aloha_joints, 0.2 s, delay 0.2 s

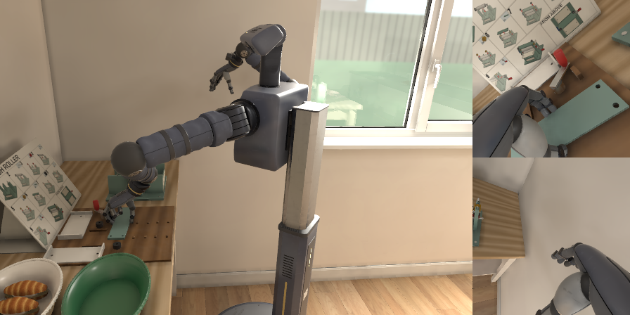R joints 81 73 -43 120 -99 98 -139, 455 -337 418, 0 0 -100, 100 0 0, 96, tips 15 -12 123, 21 106 124, 4 106 125, -13 107 122, -28 104 102. L joints 68 65 -108 116 22 -71 112, 459 341 22, 1 1 -100, -82 -58 -1, 53, tips 14 -10 124, 24 -77 125, 6 -77 125, -10 -43 56, -22 -42 51. Torso joints 815. Base. Camera -498 1188 731, 46 -82 -34, -86 -50 4
[1.191, 1.129, -1.884, 2.023, 0.392, -1.239, 1.952, 0.55, 0.014, -0.010, 0.124, 0.024, -0.077, 0.125, 0.006, -0.077, 0.125, -0.010, -0.043, 0.056, -0.022, -0.042, 0.051, 1.410, 1.277, -0.743, 2.093, -1.734, 1.712, -2.429, 1.00, 0.015, -0.012, 0.123, 0.021, 0.106, 0.124, 0.004, 0.106, 0.125, -0.013, 0.107, 0.122, -0.028, 0.104, 0.102, 0.815, 0.000, 0.000, 0.000]

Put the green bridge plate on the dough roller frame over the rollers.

[1.186, 1.125, -1.884, 2.010, 0.382, -1.235, 1.954, 0.41, 0.014, -0.010, 0.124, 0.024, -0.078, 0.125, 0.006, -0.077, 0.125, -0.010, -0.042, 0.056, -0.021, -0.041, 0.052, 1.411, 1.272, -0.745, 2.091, -1.737, 1.714, -2.428, 1.00, 0.015, -0.012, 0.123, 0.021, 0.106, 0.124, 0.004, 0.106, 0.125, -0.013, 0.107, 0.122, -0.028, 0.104, 0.102, 0.815, 0.000, 0.000, 0.000]
